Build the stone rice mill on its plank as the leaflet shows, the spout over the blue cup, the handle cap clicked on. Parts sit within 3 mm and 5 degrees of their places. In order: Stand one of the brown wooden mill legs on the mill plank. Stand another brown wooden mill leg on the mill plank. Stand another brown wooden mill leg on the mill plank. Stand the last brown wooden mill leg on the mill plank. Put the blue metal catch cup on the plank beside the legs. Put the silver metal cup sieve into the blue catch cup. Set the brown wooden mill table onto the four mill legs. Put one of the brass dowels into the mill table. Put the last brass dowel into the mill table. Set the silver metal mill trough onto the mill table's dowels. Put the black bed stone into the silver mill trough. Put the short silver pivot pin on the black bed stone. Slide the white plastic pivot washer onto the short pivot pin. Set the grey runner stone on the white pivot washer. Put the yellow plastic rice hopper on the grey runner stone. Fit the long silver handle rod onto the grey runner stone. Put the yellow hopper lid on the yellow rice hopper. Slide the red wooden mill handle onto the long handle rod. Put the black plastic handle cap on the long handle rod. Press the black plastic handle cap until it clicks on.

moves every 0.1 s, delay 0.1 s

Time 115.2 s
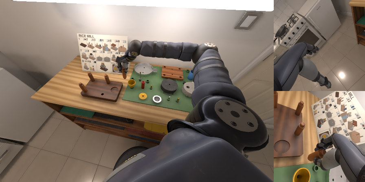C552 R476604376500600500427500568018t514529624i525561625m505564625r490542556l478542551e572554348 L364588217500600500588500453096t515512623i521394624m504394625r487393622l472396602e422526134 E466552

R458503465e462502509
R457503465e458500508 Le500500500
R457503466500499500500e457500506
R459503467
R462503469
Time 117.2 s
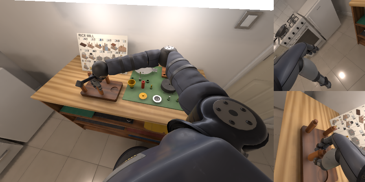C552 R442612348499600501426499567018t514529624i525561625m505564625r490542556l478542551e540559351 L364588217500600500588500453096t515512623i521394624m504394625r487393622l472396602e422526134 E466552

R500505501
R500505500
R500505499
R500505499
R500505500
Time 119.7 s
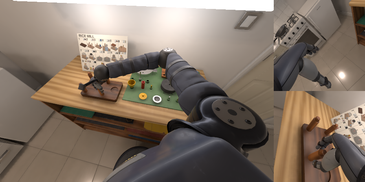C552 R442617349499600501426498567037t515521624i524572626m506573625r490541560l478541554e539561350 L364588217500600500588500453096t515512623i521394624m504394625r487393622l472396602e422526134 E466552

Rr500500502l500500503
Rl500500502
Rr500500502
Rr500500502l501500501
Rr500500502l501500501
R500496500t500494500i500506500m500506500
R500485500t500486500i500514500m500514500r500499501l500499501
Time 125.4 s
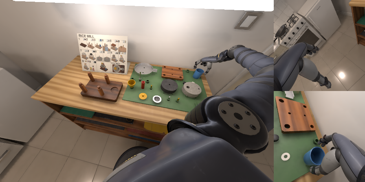C552 R630619398500600499447501585074t515502624i524591626m507591625r490540566l478539560e619553308 L364588217500600500588500453096t515512623i521394624m504394625r487393622l472396602e422526134 E466552

R500508500
hold
hold
hold
R500486500
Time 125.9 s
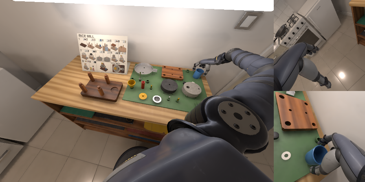C552 R630621398500600499447500585074t515502624i524591626m507591625r490540566l478539560e619553309 L364588217500600500588500453096t515512623i521394624m504394625r487393622l472396602e422526134 E466552

R500475500500502500500
R501475499500508500500
R501482500501514500500
R502495501501516500500
R502508501501515500500
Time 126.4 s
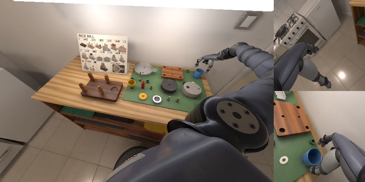C552 R631612399500600500462500592074t515502624i524591626m507591625r490540566l478539560e623552302 L364588217500600500589500453096t515512623i521394624m504394625r487393622l472396602e422527134 E466552

R501516501500510500500
R501518501
R500517501
R500514500
R500509500
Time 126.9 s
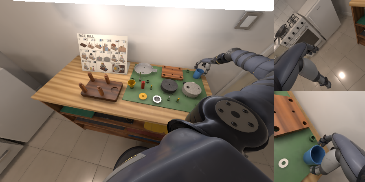C552 R631621399500600500470500595074t515502624i524591626m507591625r490540566l478539560e622552303 L364588217500600500588500453096t515512623i521394624m504394625r487393622l472396602e422526134 E466552

hold
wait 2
Rt500510500i500493500m500492500
Rt500514500i500490500m500488500
Rt500513500i500490500m500488500
Rt500510500i500489500m500489500
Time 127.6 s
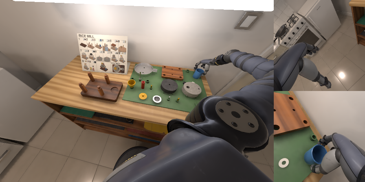C552 R631621399500600500470500595054t515513624i524582626m506581625r490540566l478539560e622552303 L364588217500600500588500453096t515512623i521394624m504394625r487393622l472396602e422526134 E466552

Rt500502500i500501500m500499500
Rt501509499i500500499m500497498r500500498l501501498
Rt501517498i499497499m500495498r500500497
Ri499494499m500493498r500500497l501500497
Rt500517497i499491499m499489498r500500497l501500498
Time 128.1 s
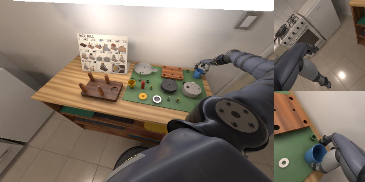C552 R631621399500600500470500595052t515515624i524581625m507581625r490540563l479540557e622552303 L364588217500600500588500453096t515512623i521394624m504394625r487393622l472396602e422526134 E466552

Ri499490499r500500497l500500498
Rm500489498r500500497l500500498
Rt501517497r500500497l500500498
hold
R499493499t501518497i500492499r500501498l500501498
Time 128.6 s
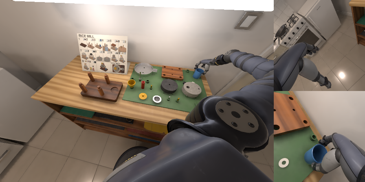C552 R631621399500600500470500595051t515514624i523580625m506580625r490540559l479540554e622552303 L364588217500600500588500453096t515512623i521394624m504394625r487393622l472396602e422526134 E466552

R499483499
R492472498500499500500
R480465495500497500500r499501498l500501498e506497486
R467466492500495500500e506498483
R456473489500494500500
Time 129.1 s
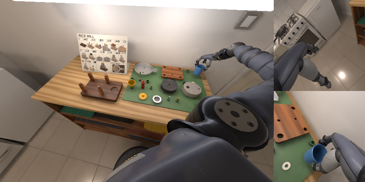C552 R623607397500600501466499594051t515514624i524580625m507580625r490541556l478541551e624550297 L364588217500600500589500453096t515512623i521394624m504394625r487393622l472396602e422526134 E466552

R449482488500493500500r500502499
R446490488500493500500
R446494488500493500500
R445497487499492501500
R445499487499492501500
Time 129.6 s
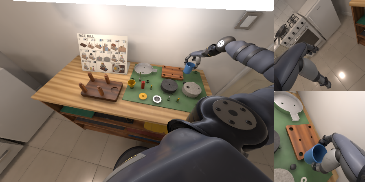C552 R592602390501600500453500588051t515514624i524580625m507580625r490543556l478541551e626548293 L364588217500600500588500453096t515512623i521394624m504394625r487393622l472396602e422526134 E466552

R445500487500493500500
R445499488500493500500e497503510
R445499488500493501500
R445499488500493501500
R445500487500493500500
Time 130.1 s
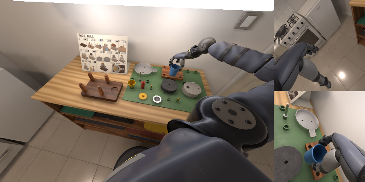C552 R566602384500600501443500582051t515514624i524580625m507580625r490543556l478541551e624548298 L364588217500600500588500453096t515512623i521394624m504394625r487393622l472396602e422526134 E466552

R445499487500493500500
R445500487499493500500
R445499487499493501500
R445499487500493501500
R446499487500493500500
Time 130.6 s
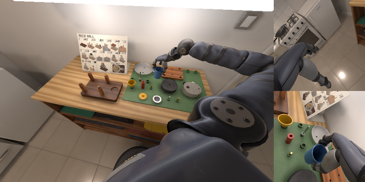C552 R536601377500600500433500574051t515514624i524580625m507580625r490543556l478541551e617550312 L364588217500600500588500453096t515512623i521394624m504394625r487393622l472396602e422526134 E466552

R446500487500493500500
R445499488500493500500
R444500488500492500500
R445500487500493500500e466505534
R446499487500493501500e464503531
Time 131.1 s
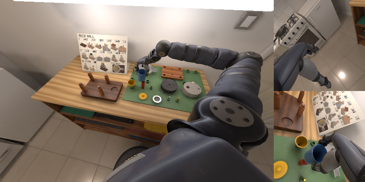C552 R504602370501600500423500564051t515514624i524580625m507580625r490543556l478541551e602554330 L364588217500600500589500453096t515512623i521394624m504394625r487393622l472396602e422527134 E466552

R445498487501493501500e460502530
R445500487500493500500e455504529
R446502488500493500500
R446504487500493500500
R448510488500493500500
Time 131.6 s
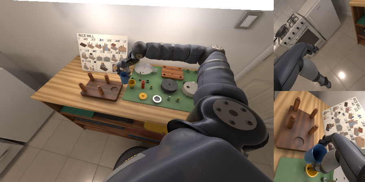C552 R474602363501600500415501553051t515514624i524580625m507580625r490543556l478541551e578556345 L364588217500600500588500453096t515512623i521394624m504394625r487393622l472396602e422526134 E466552

R453519489500494501500
R465524491501495501500
R481524495501496501500
R493519498
hold
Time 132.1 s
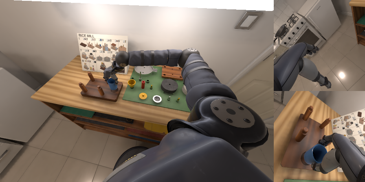C552 R462613360500600501412500547051t515514624i524580625m507580625r490543556l478541551e564562349 L364588217500600500588500453096t515512623i521394624m504394625r487393622l472396602e422526134 E466552

R500502500500500500500
R500499500
hold
hold
hold
hold
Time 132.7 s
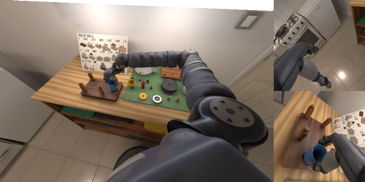C552 R461613360500600501412500547051t515514624i524580625m507580625r490543556l478541551e564562349 L364588217500600500588500453096t515512623i521394624m504394625r487393622l472396602e422526134 E466552

hold
R501501499
R501503498
R502504498
R501503498501500500500
R501503498
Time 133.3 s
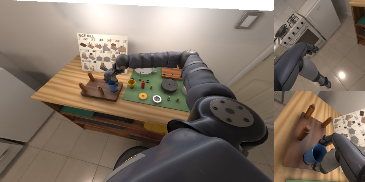C552 R462614360500600501412500547051t515514624i524580625m507580625r490543556l478541551e564563349 L364588217500600500588500453096t515512623i521394624m504394625r487393622l472396602e422526134 E466552

R500504499
R500505500
R500505500
R500504500
R500504500
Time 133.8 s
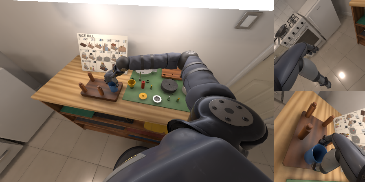C552 R462617359500600501412500547051t515514624i524580625m507580625r490543556l478541551e564564348 L364588217500600500588500453096t515512623i521394624m504394625r487393622l472396602e422526134 E466552

R500504500
R500503500
hold
hold
R500500500t502518497i498493499
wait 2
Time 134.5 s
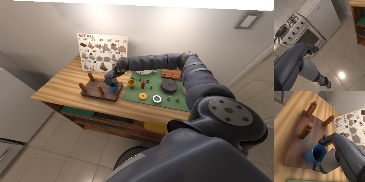C552 R462618359500600501412500547051t515514624i523580625m506580625r490543556l478541551e564564348 L364588217500600500588500453096t515512623i521394624m504394625r487393622l472396602e422526134 E466552

hold
Rt501516498i499493500m500492499
Rt501507500i500497500m500497500
Rt500499500i500501500m500501500
Rt500498500i500502500m500502500
Rt500497500i500503500m500503500
Rt500496500i500504500m500504500
Rt500494500i500505500m500505500r500498504l500500502
Rl500499503
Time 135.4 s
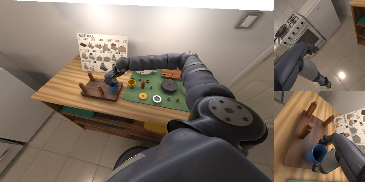C552 R462618359500600501412500547064t515507624i523586625m506586625r490542558l478541552e564564348 L364588217500600500588500453096t515512623i521394624m504394625r487393622l472396602e422526134 E466552

Rt500498500r500498507l501498506
hold
Rr500499504l500500503
Rr500500502l500500502
Rr500500502l500500502
Rr500500502
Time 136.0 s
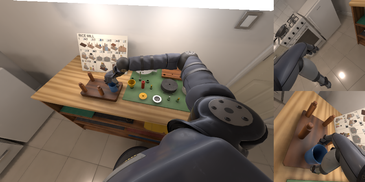C552 R462618359500600501412500547066t515506624i523587625m506587625r490540565l478540559e564564348 L364588217500600500588500453096t515512623i521394624m504394625r487393622l472396602e422526134 E466552

hold
Rt500498500i500502500m500502500
R500490500t500496500i500504500m500504500
R501478500
R513470497500496500500
R528471492500490500500
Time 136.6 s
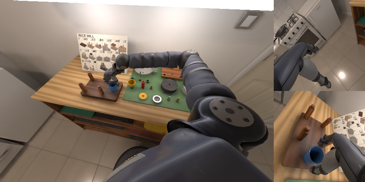C552 R464610359500600501410499545073t515503624i523591625m506591625r490540566l478540559e567561348 L364588217500600500588500453096t515512623i521394624m504394625r487393622l472396602e422526134 E466552

R542482490500487500500
R550498488499486500500
R553508487499485500500
R553512487499485500500
R552513486499485499500
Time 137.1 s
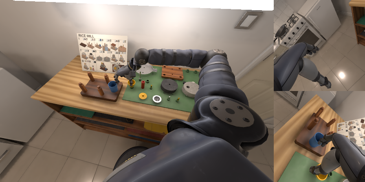C552 R489608352499600501402499520073t515503624i523591625m506591625r490540566l478540559e592558338 L364588217500600500588500453096t515512623i521394624m504394625r487393622l472396602e422526134 E466552

R552514486499485499500
R552514487499485500500
R553514487499485500500
R553514487499485499500
R552514487499485499500
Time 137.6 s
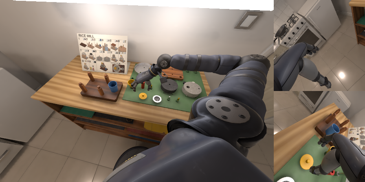C552 R517615345500600501400500493073t515503624i523591625m506591625r490540566l478540559e612553319 L364588217500600500588500453096t515512623i521394624m504394625r487393622l472396602e422526134 E466552

R550514488499485500500
R547515488500486500500
R536516491500489499500
R522517495499492499500
R510512498e501502499
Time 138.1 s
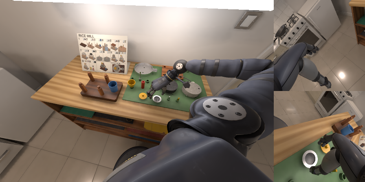C552 R537623340500600500404500471073t515503624i523591625m506591625r490540566l478540559e620547308 L364588217500600500588500453096t515512623i521394624m504394625r487393622l472396602e422526134 E466552

R503506500e502505499
Re501502499
hold
hold
R500507500
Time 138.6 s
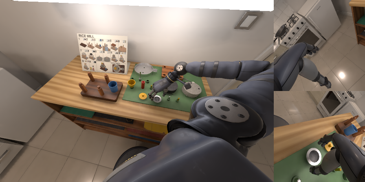C552 R538625340500600500404500471073t515503624i523591625m506591625r490540566l478540559e620548307 L364588217500600500589500453096t515512623i521394624m504394625r487393622l472396602e422526134 E466552

R500514501501499500500
R500515501
R500512500
hold
R500502500
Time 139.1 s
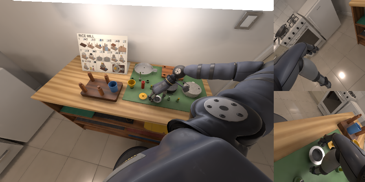C552 R538631340500600500405500470073t515503624i523591625m506591625r490540566l478540559e619549309 L364588217500600500588500453096t515512623i521394624m504394625r487393622l472396602e422526134 E466552

hold
hold
Rt500505500i500495500m500496500
Rt500513500i500487500m500488500
Rt500513500i500487500m500488500
Rt500511500i500489500m500488500
